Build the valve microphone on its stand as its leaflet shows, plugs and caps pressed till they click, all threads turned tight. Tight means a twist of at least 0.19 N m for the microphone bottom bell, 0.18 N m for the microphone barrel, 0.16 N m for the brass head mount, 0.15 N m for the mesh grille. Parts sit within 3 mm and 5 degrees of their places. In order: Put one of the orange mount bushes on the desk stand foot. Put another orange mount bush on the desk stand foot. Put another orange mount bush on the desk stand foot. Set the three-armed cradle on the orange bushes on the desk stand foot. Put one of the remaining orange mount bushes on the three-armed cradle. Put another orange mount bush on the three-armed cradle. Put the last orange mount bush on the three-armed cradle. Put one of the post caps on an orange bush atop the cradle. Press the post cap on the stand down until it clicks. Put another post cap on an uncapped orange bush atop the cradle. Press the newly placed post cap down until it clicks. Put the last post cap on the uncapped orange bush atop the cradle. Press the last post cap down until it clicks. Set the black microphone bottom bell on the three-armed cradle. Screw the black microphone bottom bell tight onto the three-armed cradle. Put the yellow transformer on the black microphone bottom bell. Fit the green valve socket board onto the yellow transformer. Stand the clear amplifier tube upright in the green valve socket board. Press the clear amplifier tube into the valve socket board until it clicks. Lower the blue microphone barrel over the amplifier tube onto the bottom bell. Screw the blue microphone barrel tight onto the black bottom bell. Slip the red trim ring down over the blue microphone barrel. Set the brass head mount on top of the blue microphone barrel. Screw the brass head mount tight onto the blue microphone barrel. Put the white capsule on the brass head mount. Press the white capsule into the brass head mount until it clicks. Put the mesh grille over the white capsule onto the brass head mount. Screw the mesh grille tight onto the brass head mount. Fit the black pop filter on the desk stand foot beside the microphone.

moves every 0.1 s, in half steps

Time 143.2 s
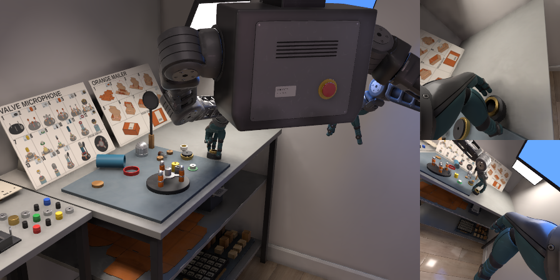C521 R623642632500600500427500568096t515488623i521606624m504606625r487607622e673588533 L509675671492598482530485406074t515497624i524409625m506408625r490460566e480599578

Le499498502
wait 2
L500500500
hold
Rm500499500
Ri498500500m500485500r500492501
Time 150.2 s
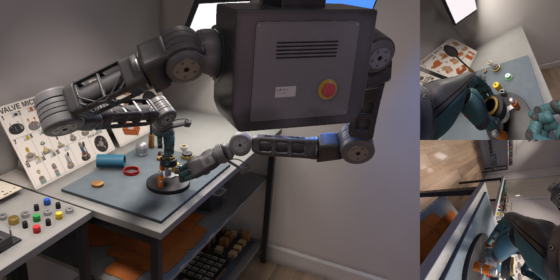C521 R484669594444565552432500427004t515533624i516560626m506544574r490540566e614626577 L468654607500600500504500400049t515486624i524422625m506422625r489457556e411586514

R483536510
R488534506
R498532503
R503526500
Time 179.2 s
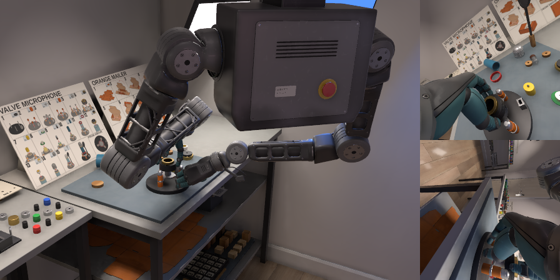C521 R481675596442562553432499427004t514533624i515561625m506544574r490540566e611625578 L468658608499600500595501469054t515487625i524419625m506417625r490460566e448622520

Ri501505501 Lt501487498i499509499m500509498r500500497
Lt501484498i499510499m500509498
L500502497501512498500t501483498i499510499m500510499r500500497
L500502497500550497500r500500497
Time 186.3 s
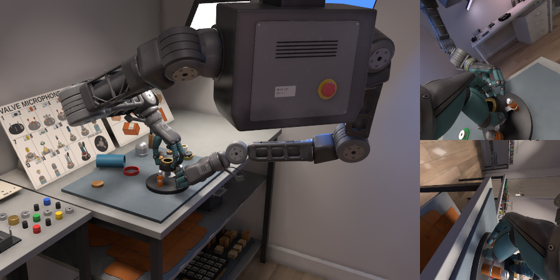C521 R481675596442562553431499427004t514532625i515560626m506544574r490540566e611625578 L468658607501600500410501543043t527482624i525426625m504423624r490457556e418589540

Lt494492499i499503499m501504499
L504502505t500501500i500499500m500499500
L504500505t500503500i500497500m500497500
Lt499505500i500495500m500495501
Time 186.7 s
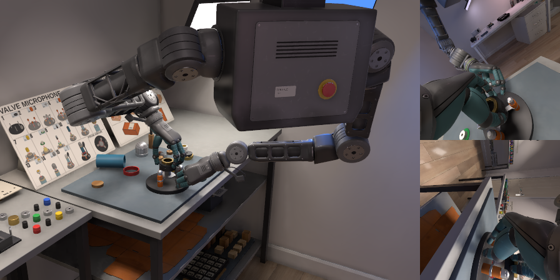C521 R481675596442562553431499427004t514533625i515561626m506544574r490540566e611626578 L468658608501600500411500545049t529486624i525423625m504421624r490457556e418589541

Lt492512500i499487500m501487501r500502505
Lt488511500i498487500m501490501r500503506
Lt490506500i499493500m502496500r500502508
Ri501504501 Lt494500500i499500500
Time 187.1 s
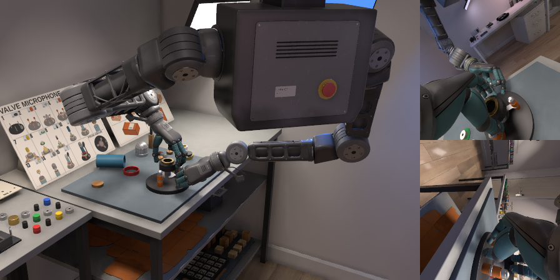C521 R481675596442562553432499427004t514534625i515561626m506544574r490540566e611626578 L468658608500600500411500545070t518496624i524410625m506411625r490460563e418589541

L500502500i500502500r500500504
L500504503499500502500t498499500
hold
Rt505498500 L500502500
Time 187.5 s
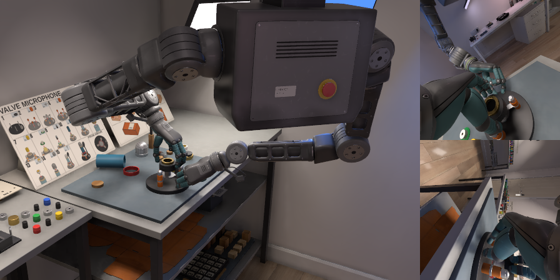C521 R481675596442562553432499427004t514533624i515561625m506544574r490540566e611626578 L468658608499600500411499545068t515494624i524412625m506412625r490460566e419590542

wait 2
Ri501504501 Lt500494500i500505500m500505500
hold
Lt500494500i500505500m500505500
Lt500495500i500505500m500505500
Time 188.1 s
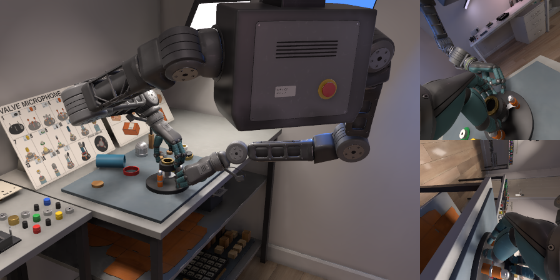C521 R481675596442562553432499427005t514533624i515561625m506544574r490540566e611625579 L468658608499600500411499545057t515489624i524417625m506417625r490460566e419590542

Lt500496500i500505500m500505500
Lt500496500i500501500m500505500
Lt500495500i500502500m500502500
Lt501483498i499508499m500507498r500499498
Ri501503501 Lt502471494i499515498m500512497r500500497
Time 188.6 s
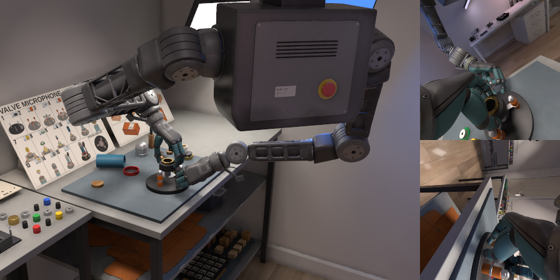C521 R481675596442562553432499427005t514533624i515561625m506544574r490540566e611625579 L468658608499600500411499545050t515485624i524419625m506421625r490460565e419590542

Lt502469493i498516498m500514497r500500497
Rt506499501 L501502498500506500500t502468492i498518497m500516496r500500497
L501502498500530500500i498518497r500500497e509496526
L501502498500556500500r500500497
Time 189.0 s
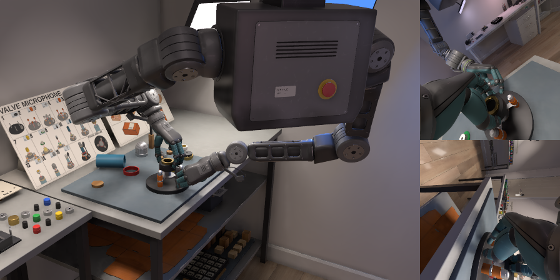C521 R481675596442562553432499427004t514533624i515561625m506544574r490540566e611625579 L468658608499600500417499556048t519484624i524420625m506423625r490460561e419589544

L500502500500570500500r500500497
L500502497497570500500t494469492m501514497r500499497
L496502495499548502500t488469492
Ri501502501 Lt482470492i500519497r500499498
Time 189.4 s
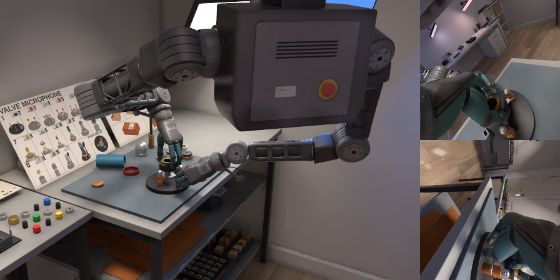C521 R481675596442562553432499427004t514534624i515562626m506544574r490540566e611626579 L469658609500600501443500582045t531482624i522420625m502425625r490459557e424589552

Lt478470491r500499499
Rt505497501 Lt477470491r500499499
Lt485476494i500514498m502509497
Ri501502501 Lt493492499i500505499m502503499
Lt501501500i500499500m500499500r500501500
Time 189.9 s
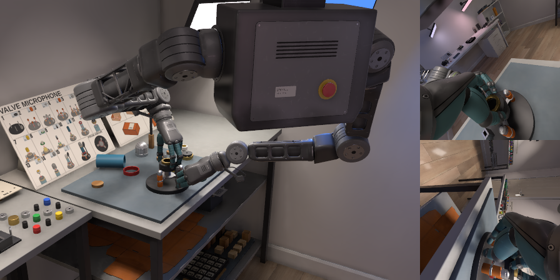C521 R481675596442562553432499427004t514533624i515561626m506544574r490540566e611626579 L468658609500600501443500582046t531482624i521419625m501425625r490458556e424589552

Ri501502501 L496500495t501503500i500497500m501497500
Lt500505500i500495500m500494500
Ri501502501 Lt492513500i501489500m501488500r500501505
Lt488510500i502494500m504487500
